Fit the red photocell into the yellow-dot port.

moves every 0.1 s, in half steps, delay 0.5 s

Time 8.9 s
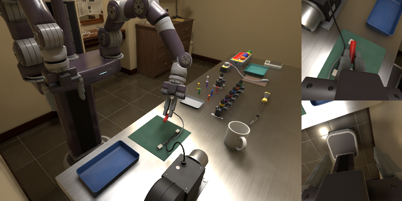C533 R427591383500600500428500431094e391486419 L520608391478576439406500533011e493516459

L468490446500462500500
L465502446500462500500
L462512449499464499500
L463520452499464499500
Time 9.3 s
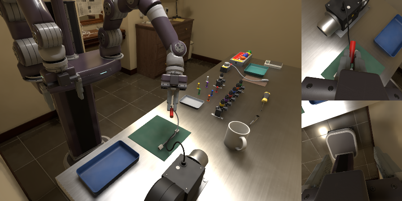C533 R426591383499600500428499431094e391486419 L521598382497576435400500505011e485509458

L463524455500462500500
L464528456500462500500
L467532456499462499500e465532449
Re501500499 L470536459499462499500e463546452
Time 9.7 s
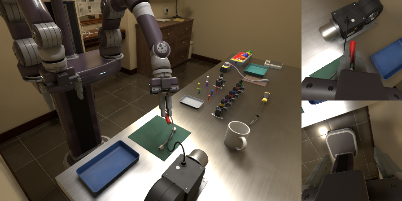C533 R426591383499600500428499431094e391486419 L515597372513576437402500480011e478508453

R500498503e503500497 L471542460500462500500e467550448
Re503498497 L477544460500464500500
L483550463499466499500
L491550465499474499500
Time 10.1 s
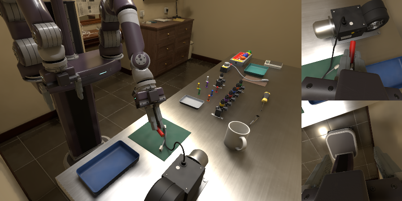C533 R426591383499600500428499431094e390486420 L507604361532576444413500450011e469513441

L497550468499482499500
L505542474
L511532483
L510518493
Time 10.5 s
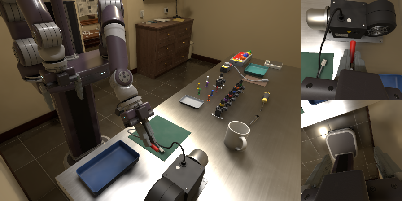C533 R426591383499600500428499431094e391486419 L502613353545577454428500431011e464521432

L504506498
hold
L500498503500500500500
hold
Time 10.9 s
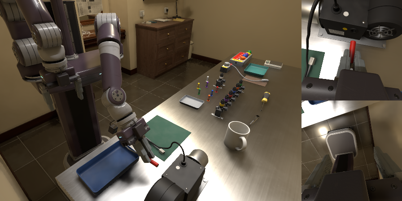C533 R426591383500600500428500431094e391486419 L502623346550576459437500423011e462536423

hold
hold
hold
R499496504
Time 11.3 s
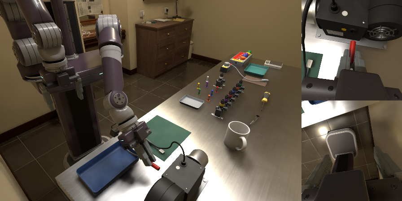C533 R426591383500600500428500431094e391486419 L503624346550576459436500423011e462537423

hold
hold
hold
hold
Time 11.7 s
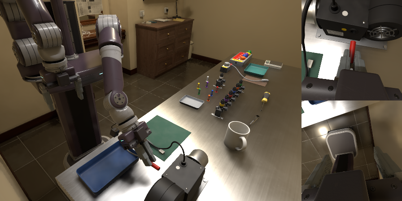C533 R426591383499600500428500431094e391486419 L503624346550576459436500423011e462537423

hold
hold
hold
L507500501
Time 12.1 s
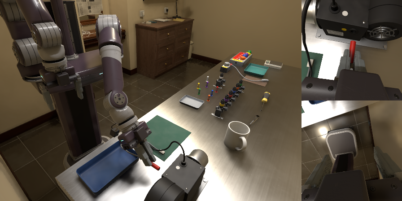C533 R426591383500600500428500431094e390486420 L503624346550576459436500423011e462537423

L515502498500502503500
L518502495
L518500492
L514496491499500499500
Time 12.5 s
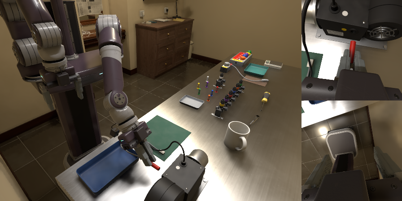C533 R426591383499600500428500431094e390486420 L503624346550576459436500423011e462537423

L510498493
L510496493
L511498494
L511498494
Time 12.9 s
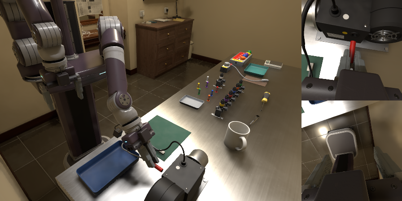C533 R426591383499600500428500431094e390486420 L506625345549577459436500423011e464538423

L512496492
L514498491
L514498491
L512498492
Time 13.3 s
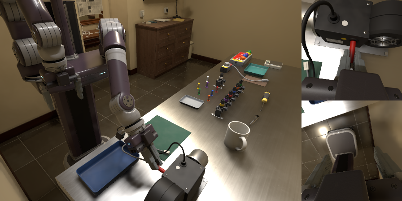C533 R426591383500600500428500431094e390486420 L508625343549577458436500423011e465541422

L512498492
hold
hold
hold
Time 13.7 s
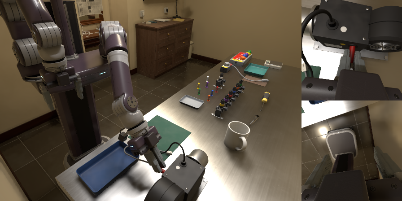C533 R426591383500600500428500431094e390486420 L511625340549577459436500423011e467544421

hold
hold
L501496501
L500498503499500499513
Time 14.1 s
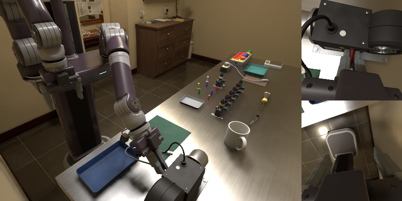C533 R426591383500600500428500431094e390486420 L512625339549577459436500423011e468546421

hold
L499498504
hold
L497498503500500500500
L491504510
R500498503 L482510516
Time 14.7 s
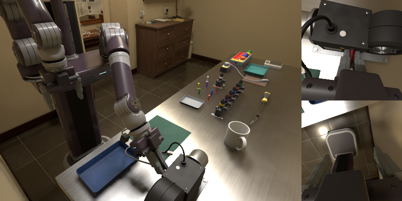C533 R426591383499600500428500431094e390486420 L512625339549577458436500424023e468546421

L480510519
L482510519
L489504512
hold
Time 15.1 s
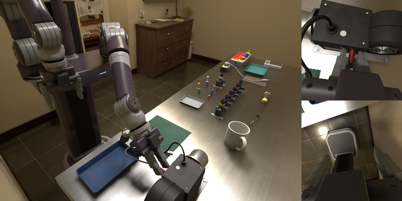C533 R426591383500600500428500431094e390486420 L512625340549577458436500423024e467545421

hold
hold
L501500501500498500500
L503500500500498500476
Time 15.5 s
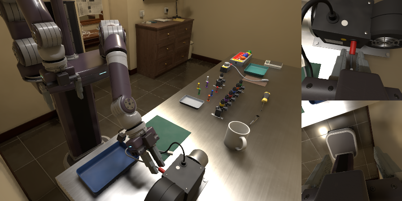C533 R426591383499600500428500431094e390486420 L509628343549576458436500423024e466543422

hold
hold
hold
L501498501
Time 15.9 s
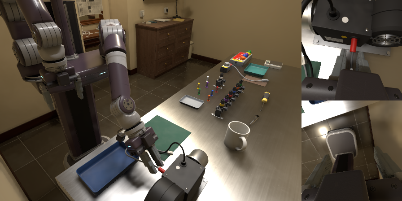C533 R426591383499600500428500431094e390486420 L508628343549577459436500423024e465543422

L504498498
L508498497
L511498494
L514498491
L518498489
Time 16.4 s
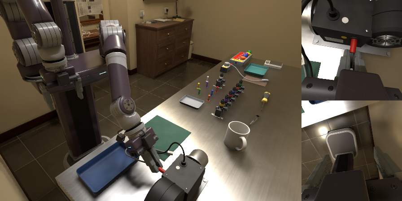C533 R426591383500600500428500431094e390486420 L508628343549577459436500423011e465544421

L519498488499500499500
L518500489
L515500492
L512498492
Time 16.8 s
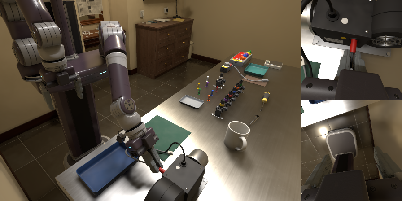C533 R425591384500600500428500431094e390486420 L509628342549577459436500423011e466545421

L512498492
hold
hold
hold
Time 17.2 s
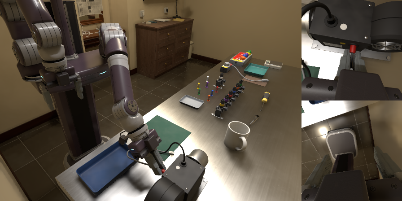C533 R426591383500600500428500431094e390486419 L511628340550577459436500423011e467548421

L507498498
L503498503
L500498503
L499498504
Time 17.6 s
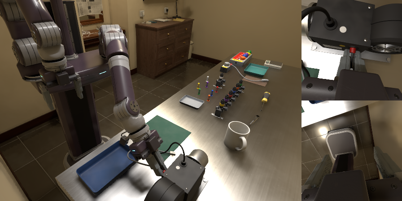C533 R425591384500600500428500431094e390486420 L512628340549577460436500423012e467549420

hold
hold
L499498504500500500524
hold
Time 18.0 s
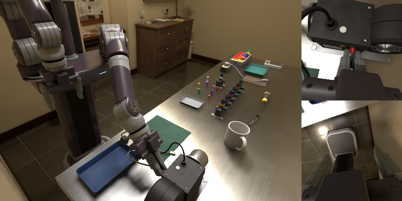C533 R426591383499600500428500431094e390486419 L512628340549577459436500423012e467548421

hold
hold
L499496504
L493490507
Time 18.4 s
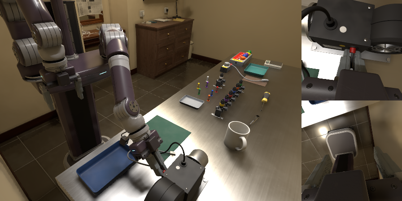C533 R426591383499600500428500431094e390486420 L512628340549577459436500423012e467548421

L488480513500500500505
L478466521
L469454528500500500523
L458444537
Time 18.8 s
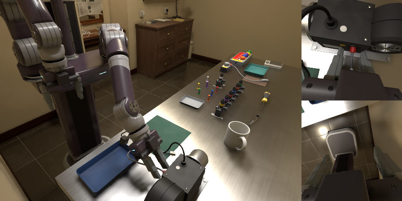C533 R426591383499600500428500431094e390486420 L512628340549577459436500423036e467547421

L454440542500498500510
L461448537
L469464528
L485482516
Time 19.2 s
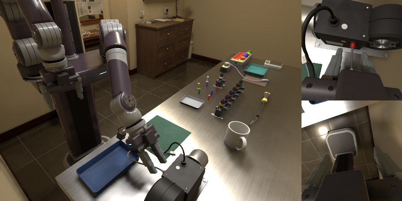C533 R426591383499600500428500431094e390486420 L508623343549577459436500423055e466541422

L496494507501500501500
hold
hold
L494502522501502501500
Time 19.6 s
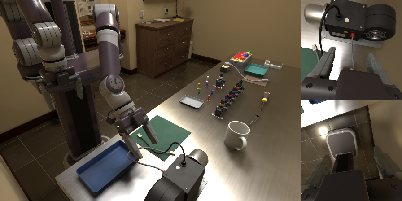C533 R426591383500600500428500431094e390486420 L499612350550576458436500423070e460526427

L490506540503506503496
L490510558504510504500
L488514573506512505490
L485522587506514508500
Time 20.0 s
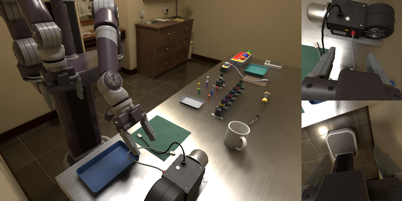C533 R426591383499600500428500431094e390486420 L498611351549577459436500423070e459523428

L481528594507514510491
L482534597509514508500
L483538593510514507494
L485542579510514507500
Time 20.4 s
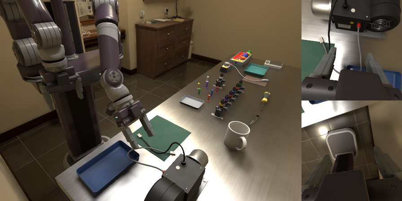C533 R426591383500600500428500431094e390486420 L496613362545579458431500427057e460517434

L489544563507512507500
L493542540506508505500
L497534521504506501500
L496520510
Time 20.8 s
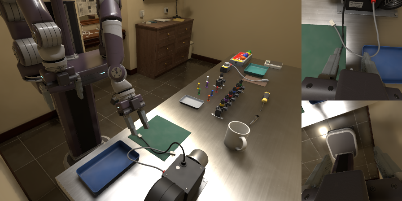C533 R426591383500600500428500431094e390486420 L493619379537583458425500434042e461514441

hold
hold
hold
L500506506500498503500
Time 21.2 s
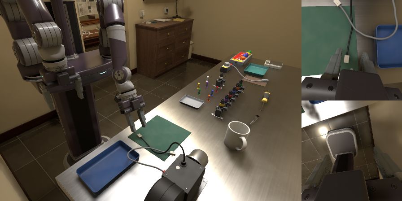C533 R426591384499600500428500431094e390486419 L491629390530586460419500441042e462520448

L502516510500496503494
L502524510500496500500
L503528508500494500496
L500526506
L499522504
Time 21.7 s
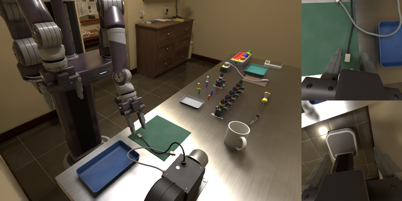C533 R426591383499600500428500431094e390486420 L490629391530586460419501441042e462520448

L499514504
L500508503
hold
hold
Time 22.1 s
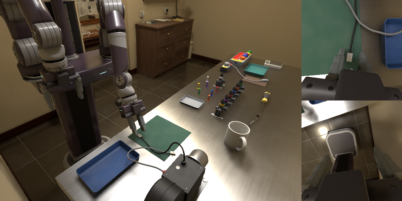C533 R426591383499600500428500431094e390486420 L491635392530587461421500438032e462524448

L499498501499500499468
hold
hold
hold
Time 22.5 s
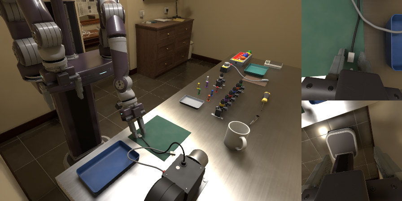C533 R426591383499600500428500431094e390486420 L491638393530587461422500438032e462528448

hold
hold
L507490510500502500500
L515484516500508500500
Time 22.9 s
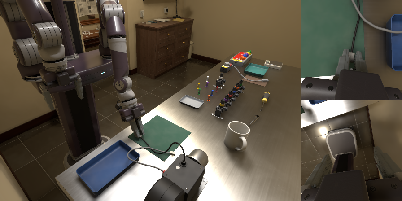C533 R426591383499600500428500431094e390486420 L491639393531587461422500438013e462528448

L521484516500518500500
L525486514500526500500
L530490514500530500500
Re500502500 L535492513500534500500e514530553
Re499502499 L537492513500536500500e520524537
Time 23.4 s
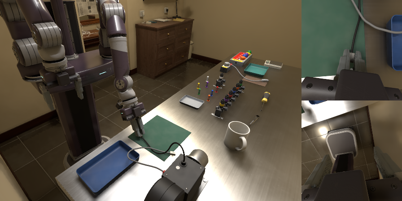C533 R426591383499600500428500431094e390486420 L492637394530587460421500439013e463528449

Re501500501 L537492510500536500500e525518523
L536494508500536500500e532512510
L536498508500536500500
L536498508500536500500
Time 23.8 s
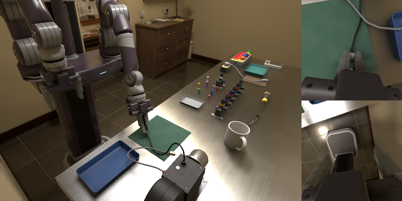C533 R426591384500600500428500431094e390486419 L499635397520587455409500459013e466531461

L537498510500536497500e541510497
L537498507500536497500e546508491
L537498507500536500500e548512489
L537500507500536500500
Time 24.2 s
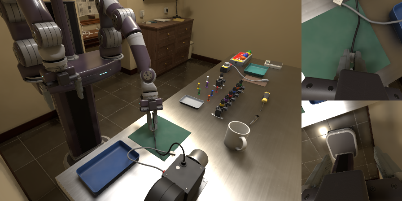C533 R426591384500600500428500431094e390486420 L506634398508587451402499482013e471534464

L537500507500536500500
L536502506499536499500
L536504506499536499500
L537504504500534500500
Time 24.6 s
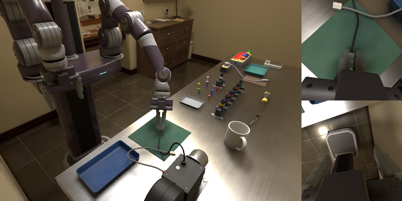C533 R426591384499600500428500431094e391486419 L514634399495587450400499510013e480536464

L536506503501534499500e547530484
Re503500497 L530508503500530497500e549512477
Re501502499 L523508499499522499500e548498474
Re500504500 L517510494500512500500e537500477
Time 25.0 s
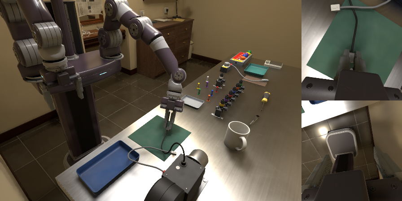C533 R426591384500600500428500431094e390486420 L523635401479586454408499540013e492543462

Re500504500 L512512492500506500500e525508482
L507508495e511508491
Le501504499
Re504496496
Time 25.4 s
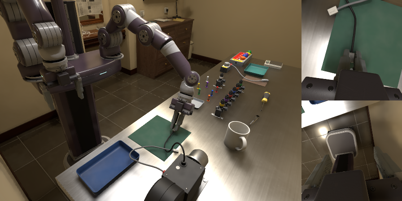C533 R426591384499600500428499431094e390486420 L529636401470586459418499558013e499547458

hold
hold
L500500500500500497517
hold
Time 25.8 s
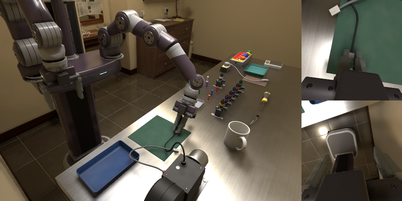C533 R426591384500600500428499431094e390486420 L531638400468586461421499562013e505547455

hold
L500498500500500500500
L499494501
L497482503
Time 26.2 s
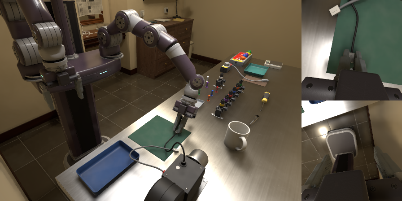C533 R426591384499600500428499431094e391486419 L531638400468586461421499562013e505547455

L494468503
L492452506
L488442513500500500527
L478432524
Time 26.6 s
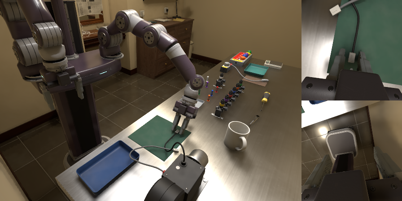C533 R426591384499600500428499431094e390486419 L532639399469586461421499562030e505548455

L472426528500500500540
L473436527
L477456522
L488478513
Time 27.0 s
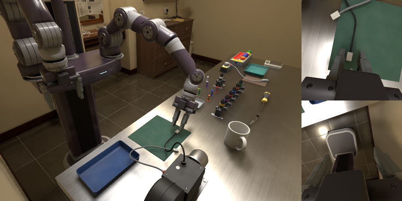C533 R426591384499600500428499431094e390486420 L531631400469587461421500561030e504542456

L496492504
hold
hold
hold
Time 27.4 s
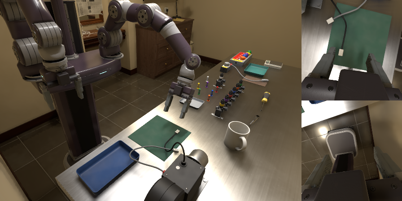C533 R426591384499600500428499431094e390486419 L526618406470587460421501561070e498528460

hold
L497498500
L497498500
hold
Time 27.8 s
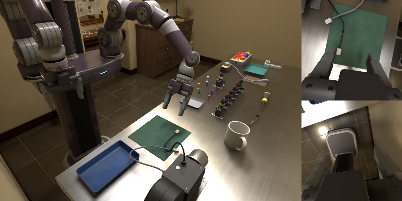C533 R426591384499600500428499431094e390486419 L525616407469587461421500561070e497525462

hold
hold
hold
hold
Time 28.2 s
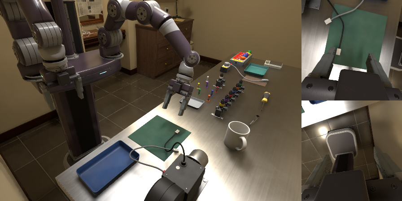C533 R426591384499600500428499431094e390486419 L525616407469587461421500561070e497525462

hold
hold
hold
hold
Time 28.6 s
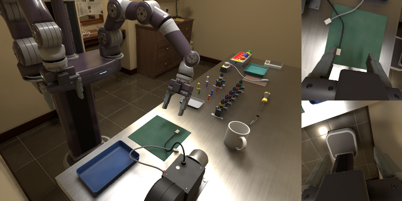C533 R426591384499600500428499431094e390486419 L525616407469587461421500561070e497525461

done
